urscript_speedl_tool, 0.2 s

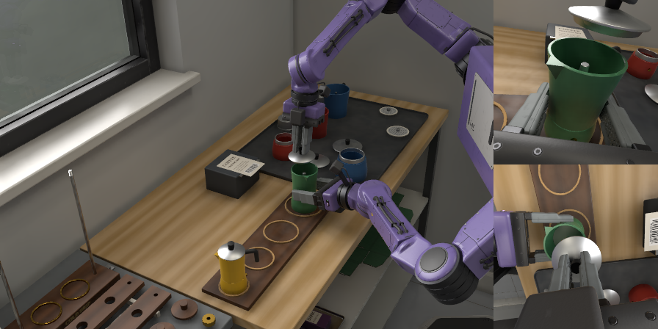R 104 756 1301, -7 99 -11, -87 0 50, 14. L 115 870 1279, -72 26 65, 67 0 74, 62. Camera 940, -2 52 85, 100 5 0

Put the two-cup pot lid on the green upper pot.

speedl(in_tool([0.023, -0.017, 0.003, 0.07, 0.00, -0.16]), a=5) # right
rq_move(255) # right
speedl(in_tool([0.000, 0.000, 0.000, 0.00, 0.00, 0.00]), a=5) # left
rq_move(114) # left
